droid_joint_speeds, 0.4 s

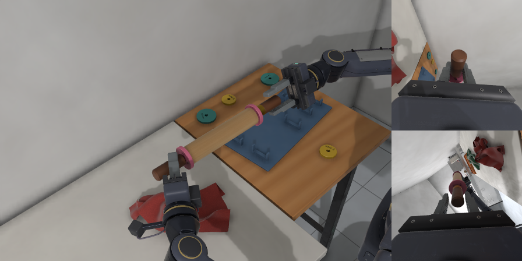R joints 33 99 78 93 -30 28 -140, 485 146 214, 0 100 1, -46 0 -89, 40. L joints 103 94 104 98 -37 41 -162, 483 445 216, 87 -50 -1, 0 0 100, 27. Torso joints 541. Base. Camera -13 706 869, 59 -39 -71, -61 -79 -7

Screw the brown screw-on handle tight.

[0.00, 0.00, 0.00, 0.00, 0.00, 0.00, 0.00, 0.82, 0.00, 0.00, 0.00, 0.00, 0.00, 0.00, 0.00, 1.00, 0.000, 0.000, 0.000, 0.000]
